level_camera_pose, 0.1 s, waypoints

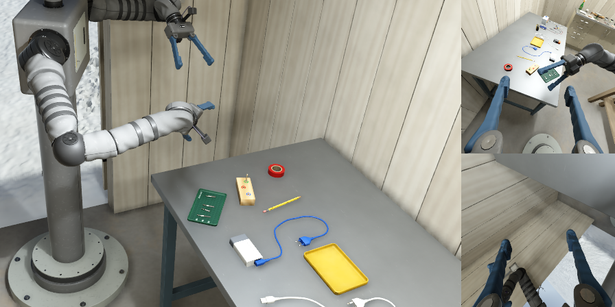R -8 986 1634, 24 53 81, -51 78 -36, 124. L -39 833 1778, 48 55 -68, -77 -11 -62, 124. Camera 1189, 6 56 83, 99 -11 0
R498746659524553581449578464124 L490708694548555432423489438124

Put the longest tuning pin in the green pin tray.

R506756651537571560481569430124 L490708694548555431423489438124
